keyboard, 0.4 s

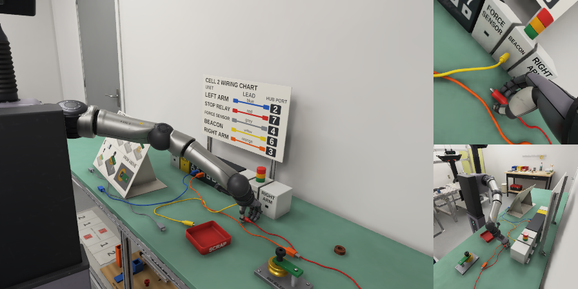R 132 572 889, -8 99 8, 72 0 69, 26, tips 12 20 104, 18 59 105, 4 59 105, -11 59 102. Base. Camera 585, 1 32 95, 100 -4 0

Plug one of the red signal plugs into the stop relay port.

> f1 x8 thumb 0 4 0 index 0 -4 0 middle 0 -4 0 ring 0 -5 0
